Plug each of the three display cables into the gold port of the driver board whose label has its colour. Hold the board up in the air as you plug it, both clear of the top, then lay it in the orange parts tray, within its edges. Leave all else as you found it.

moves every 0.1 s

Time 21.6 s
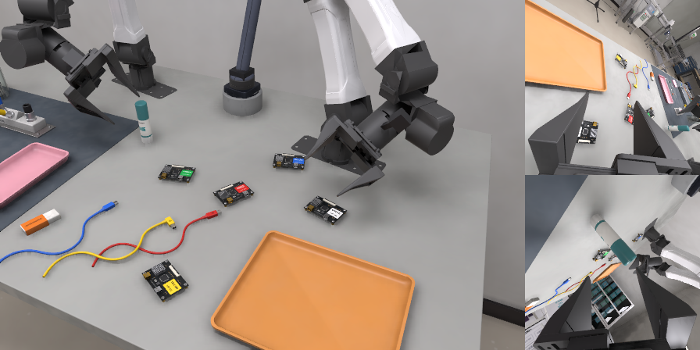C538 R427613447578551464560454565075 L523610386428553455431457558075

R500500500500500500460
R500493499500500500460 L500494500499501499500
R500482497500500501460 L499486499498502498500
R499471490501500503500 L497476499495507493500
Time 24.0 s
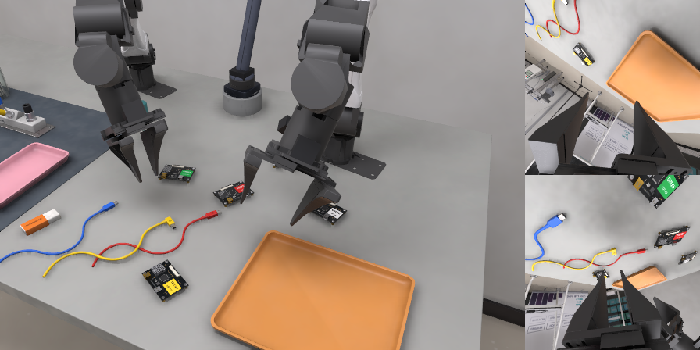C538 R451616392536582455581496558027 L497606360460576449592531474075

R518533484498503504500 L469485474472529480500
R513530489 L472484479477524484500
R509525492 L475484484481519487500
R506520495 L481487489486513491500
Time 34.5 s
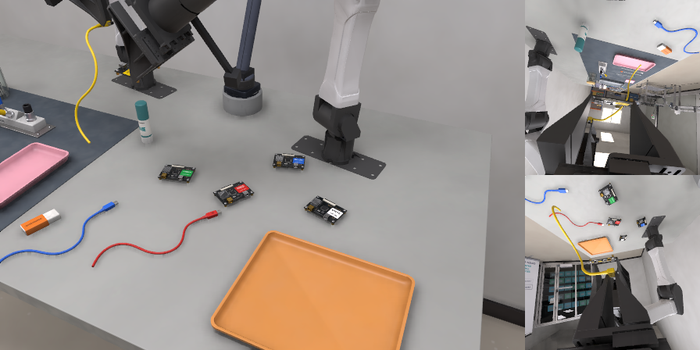C538 R433563431565565461547506588010 L446574418424557530461496408064

R525505498504499499500 L489488526501509504500
R519505498 L491493515500505502500
R512503499502500500500 L493496508
R506503499
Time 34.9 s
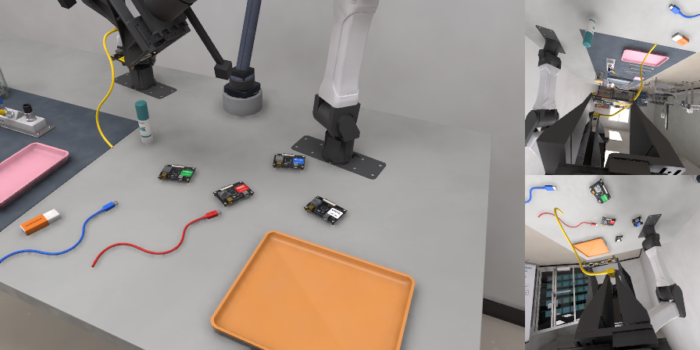C538 R439564431566566463547502588010 L444572423425556535455495411064

hold
hold
hold
hold
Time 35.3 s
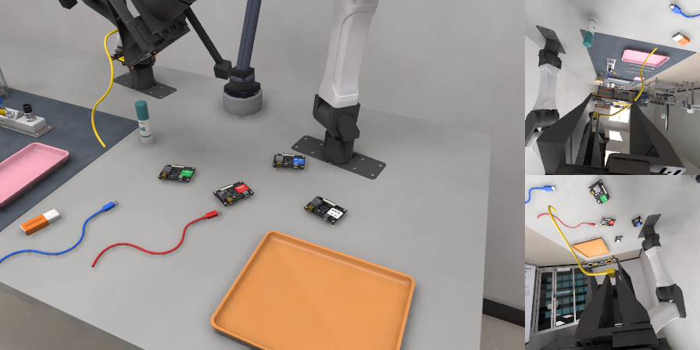C538 R439564431566566464547502588010 L444572423425556535455495411064

hold
hold
hold
hold
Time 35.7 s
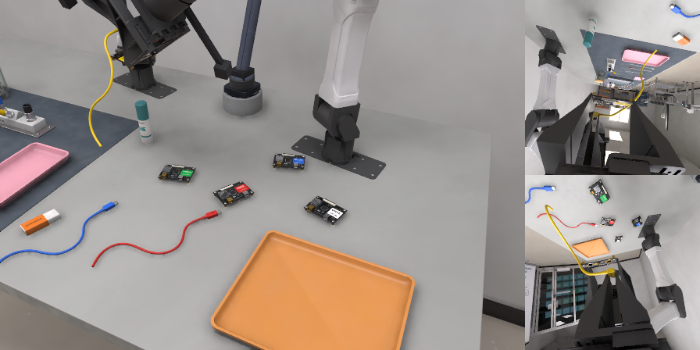C538 R439564431566566464547502588010 L444572423425556535455495411064

hold
hold
hold
R503504496498500497500 L498499500500500501509
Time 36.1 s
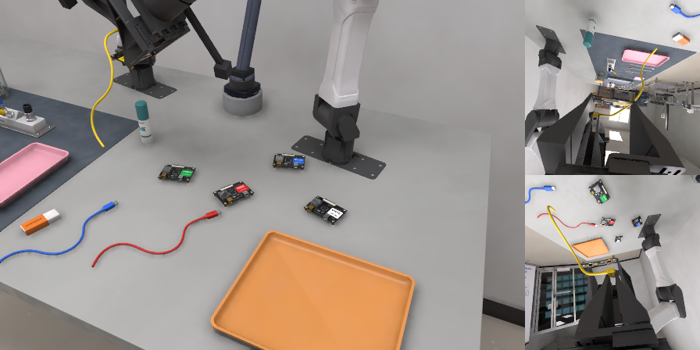C538 R439564431566565463547502588010 L444572423425556535455495411064

R504508495496499494500
R504511496496498495500
R501511499497499497500 L498499501500500500500
R499513500
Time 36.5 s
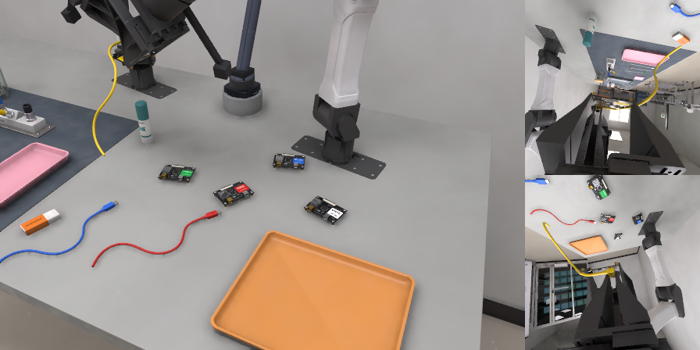C538 R440568429570561462546503589010 L444572423425556535455495411065

R498516502 L499499500
R499518502
R500520502
R500518502
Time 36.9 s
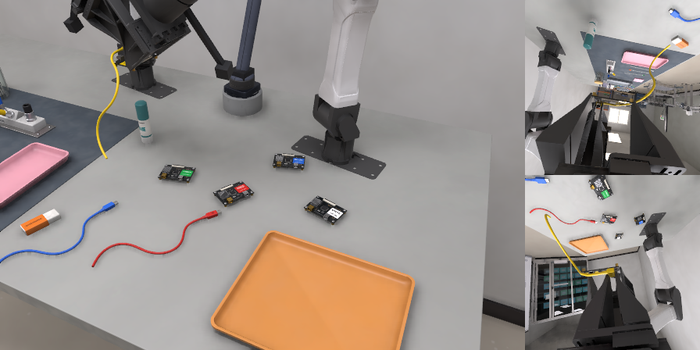C538 R441572430571559461545505589010 L444573423426557534456496410065

R499514501
hold
hold
hold
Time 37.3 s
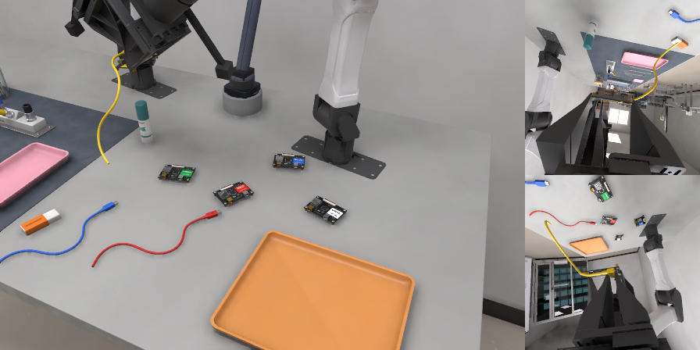C538 R441573429570559461545505589010 L444573423426557534456496410065

hold
hold
hold
R496505501506500505500 L498497500500500502490
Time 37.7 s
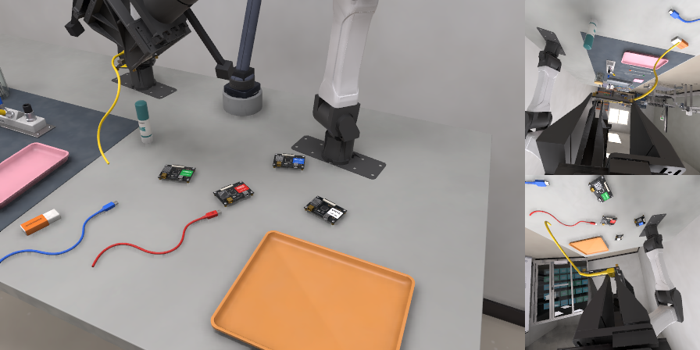C538 R441573430570559461545505589010 L444573423426557534456496410065

R492504502509500509500 L500499500500500500500
R488503505508500509500 L500500501
R487503508504500505500
R493504507
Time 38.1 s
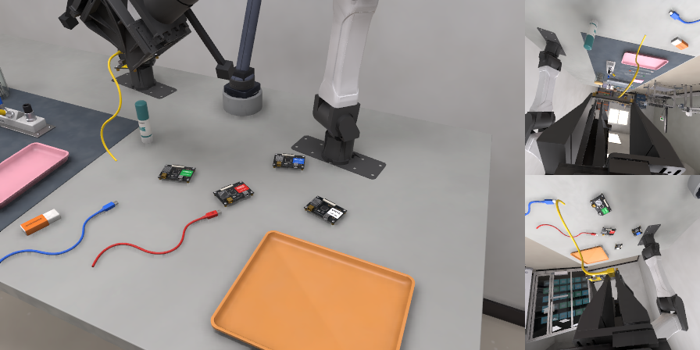C538 R437574431566568466545502589010 L445574423426558534456497410064

R497505501
R500504499
R500502498
R500500498499501500500 L500499500
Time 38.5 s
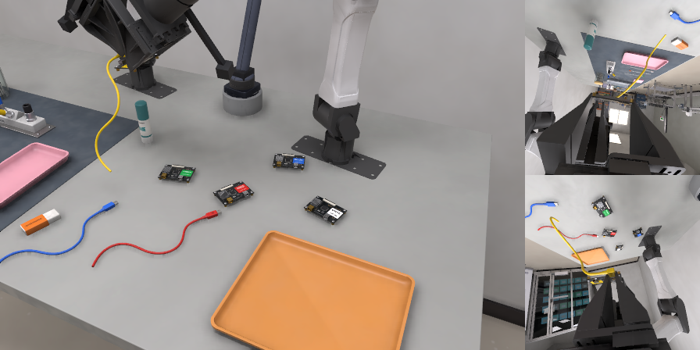C538 R437576431565568466545501589010 L445574423426558534456497410064

hold
hold
hold
hold
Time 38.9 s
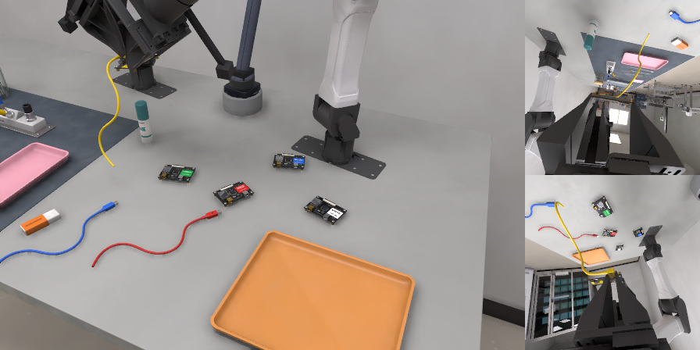C538 R437576431565568466545501589010 L445574423426558534456497410064

hold
hold
hold
R502497500
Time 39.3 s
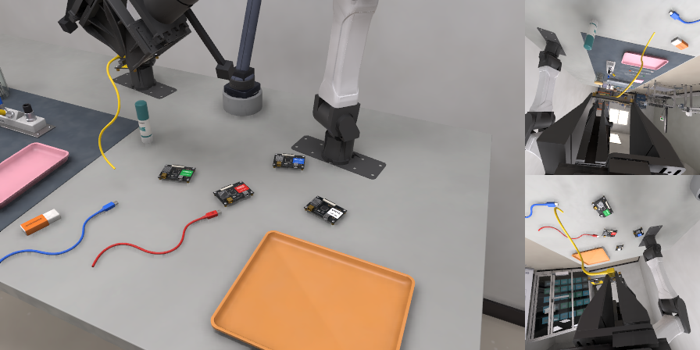C538 R437576431565568466545501589010 L445574423426558534456497410064

R503495500 L501500500
R504496499
R504497497 L500500501
R505498496499500499500 L498498501500501501500
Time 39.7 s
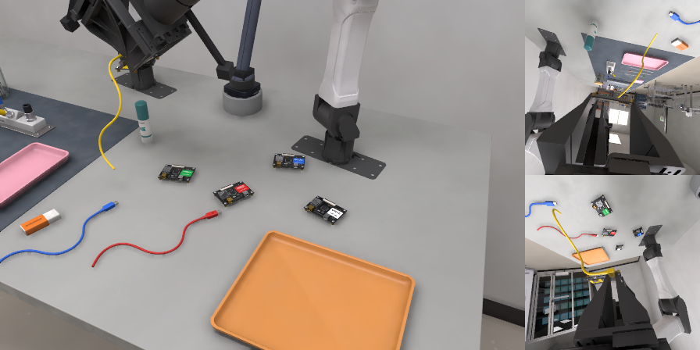C538 R439576431565568466545501589010 L445574423426558534456497410064

R505498495499499499500 L498497500
R504498496499499499500
hold
R503499496
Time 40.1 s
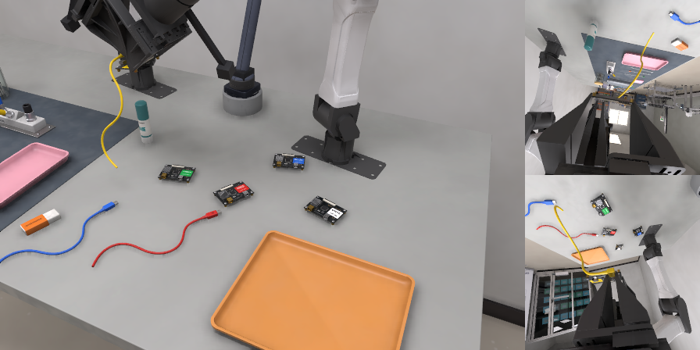C538 R439575430566568466545501589010 L445574423426558534456497410064

hold
hold
hold
hold
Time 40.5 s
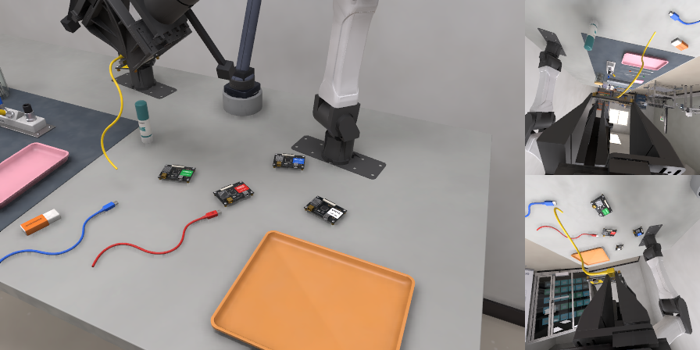C538 R439576430565568466545501589010 L445574423426558534456497410064

hold
hold
hold
hold
hold
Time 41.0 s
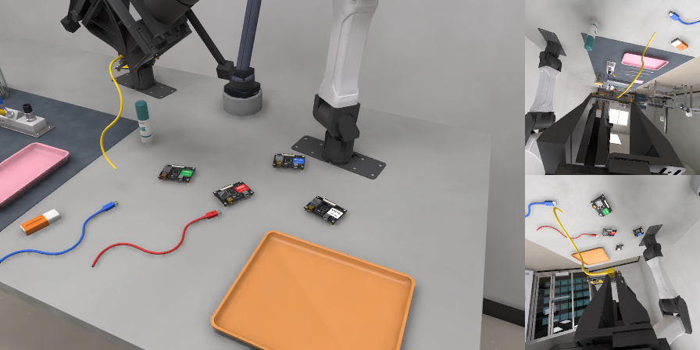C538 R439576430565568466545501589010 L445574423426558534456497410064

R509495500499497497500 L494497498499500503500
R514493504499496496500 L491495496498500504500
R519491508500494494500 L487494491496499506500
R523491511502493492500 L484492487494498508500
R525489511501493491500 L482491488
R526488509500492491500 L481490491495500509500
R525486500496492491500 L484491498498502508500
